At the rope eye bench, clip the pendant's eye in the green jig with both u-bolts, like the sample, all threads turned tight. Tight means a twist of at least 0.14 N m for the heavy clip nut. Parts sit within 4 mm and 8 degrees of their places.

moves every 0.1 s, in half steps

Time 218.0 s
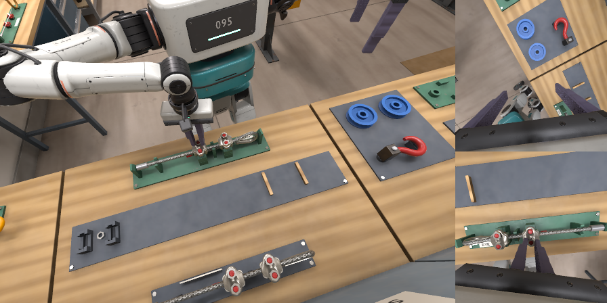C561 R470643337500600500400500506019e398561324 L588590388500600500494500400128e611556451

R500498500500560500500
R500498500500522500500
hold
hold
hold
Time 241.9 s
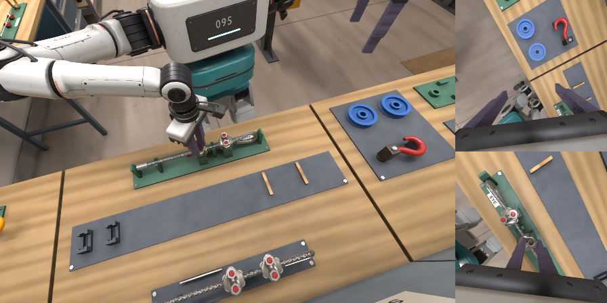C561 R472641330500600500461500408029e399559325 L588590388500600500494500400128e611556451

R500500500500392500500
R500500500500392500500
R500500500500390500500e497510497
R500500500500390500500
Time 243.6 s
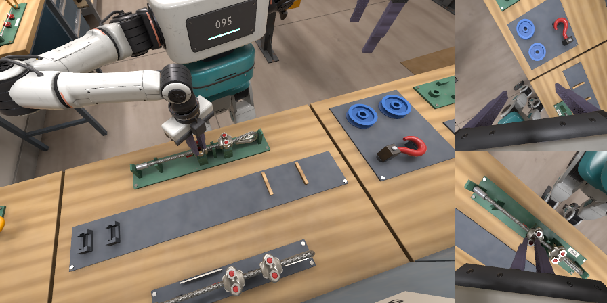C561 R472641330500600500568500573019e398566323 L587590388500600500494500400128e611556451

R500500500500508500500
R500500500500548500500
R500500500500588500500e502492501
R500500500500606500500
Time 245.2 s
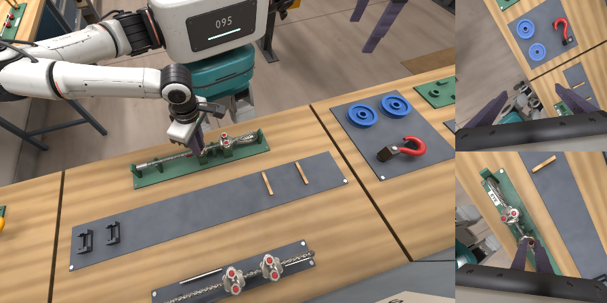C561 R472641330500600500464500407019e399559325 L587590388500600500494500400128e611556451

R500498500498610499500
R501498498500608500500
R501498498500608500500
R500498500500610500500e505482507
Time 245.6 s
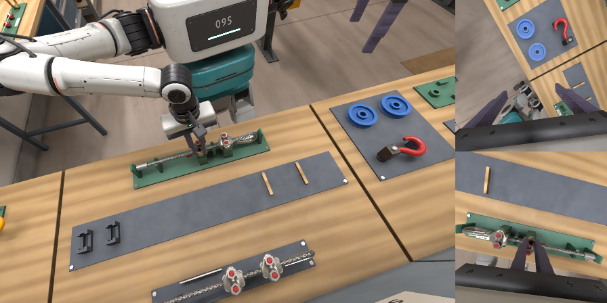C561 R472641330500600500403500474019e399556325 L587590388500600500494500400128e611556451

R500498500500602500510
R500498500500562500500
R500498500500522500500
hold
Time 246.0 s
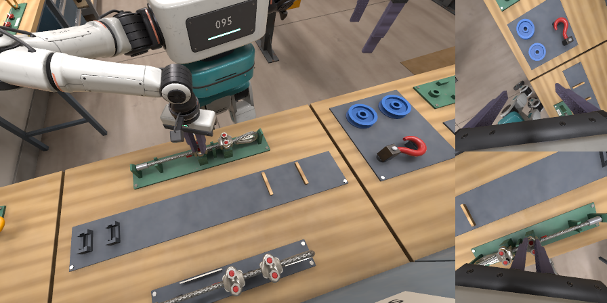C561 R472641330500600500403500523024e400554326 L587590388500600500494500400128e611556451

hold
hold
hold
hold
R500500500500452500500
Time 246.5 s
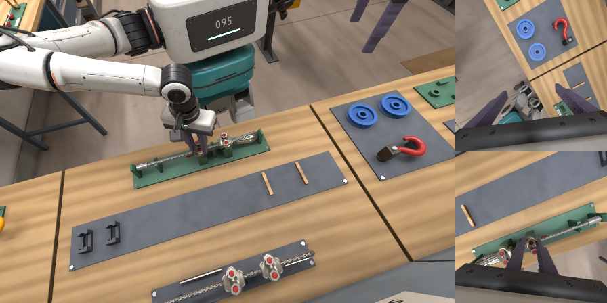C561 R472641330500600500403500523029e400554326 L587590388500600500494500400128e611556451

R500498500500406500500e495510496
R500498500500392500500
R500498500500392500500
R500500500500392500500e497512497
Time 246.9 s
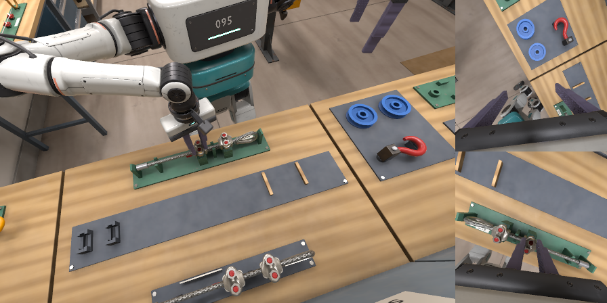C561 R472641330500600500414500449029e399557325 L587590388500600500494500400128e611556451

R500500500500392500500
R500500500500390500500
R500500500500390500500e498512496
R500500500500392500500
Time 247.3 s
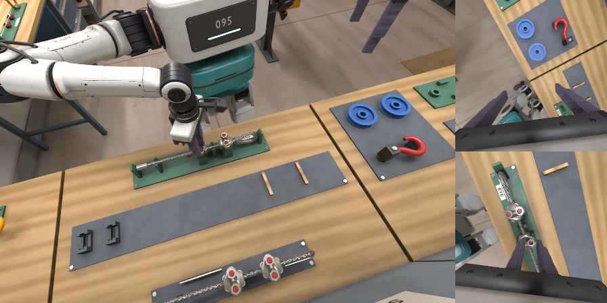C561 R472641330500600500491500400029e398560324 L587590388500600500494500400128e611556451

R500500500500392500500e497508497
R500500500500390500500
R500500500500390500500
R500500500500392500500e498508499
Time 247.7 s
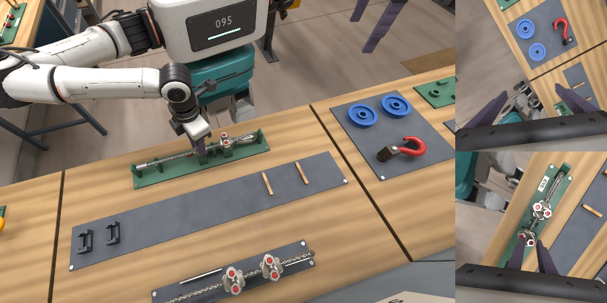C561 R472641330500600500568500427029e398562324 L587590388500600500494500400128e611556451

R500500500500392500500
R500500500502390501500
R500502500502390501500e501510496
R500502500500392500500
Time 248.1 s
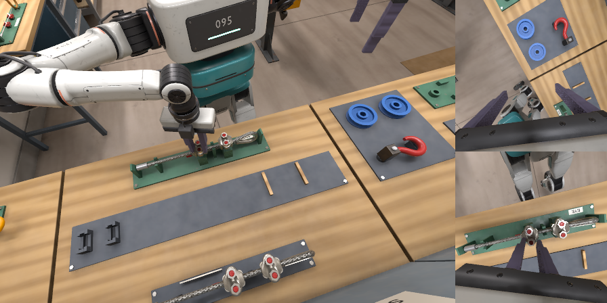C561 R472641330500600500600500502029e398564323 L587590388500600500494500400128e611556451

R500502500500392500500
R500502500500392500500e501506498
R500502500500398500484
R500500500500436500500
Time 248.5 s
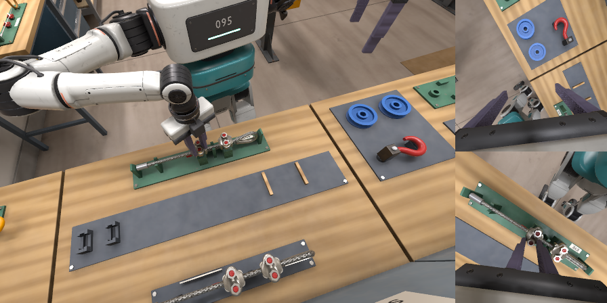C561 R472641330500600500571500570029e398566323 L587590388500600500494500400128e611556451

R500500500
hold
R500500500500508500500
R500500500500546500500
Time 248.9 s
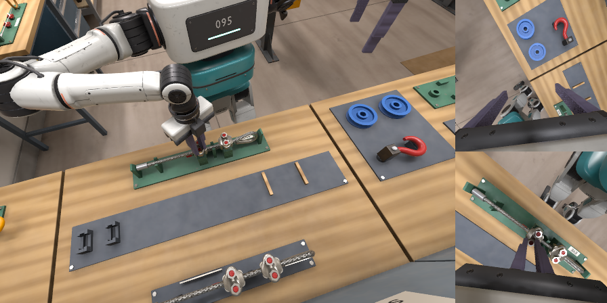C561 R472641330500600500570500571019e398567323 L587590388500600500494500400128e611556451

R500500500500588500500e500488503
R500500500500606500500
R500500500500608500500
R500500500500608500500e500490503
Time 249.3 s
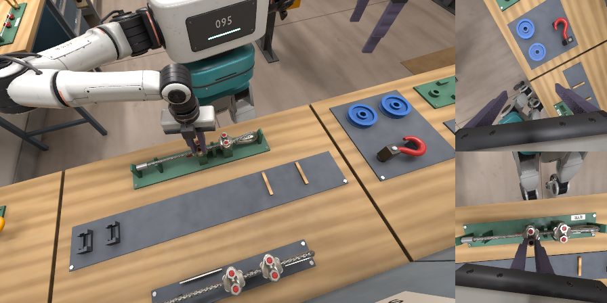C561 R472641330500600500600500495019e398565323 L587590388500600500494500400128e611556451

R500500500500610500500
R500500500500610500500
R500500500500610500500e503490503
R500500500500610500500
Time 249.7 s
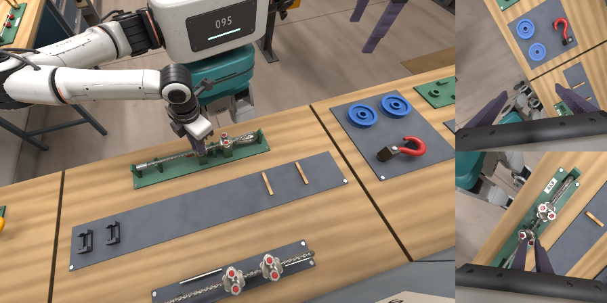C561 R472641330500600500562500422019e398563324 L587590388500600500494500400128e611556451

R500500500500608500500e502486504
R500498500500608500500
R500498500500610500500
R500498500500610500500e502486504
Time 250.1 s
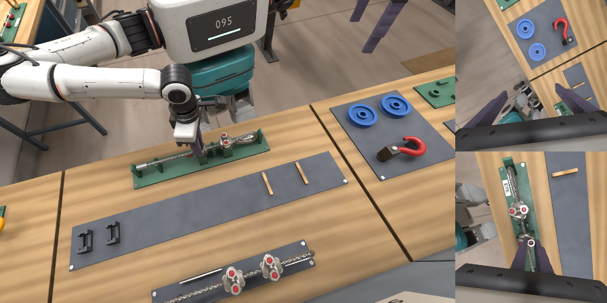C561 R472641330500600500484500401019e398560324 L587590388500600500494500400128e611556451

R500498500500608500500
R500498500500608500500
R500498500500610500500e502486504
R500498500500610500500
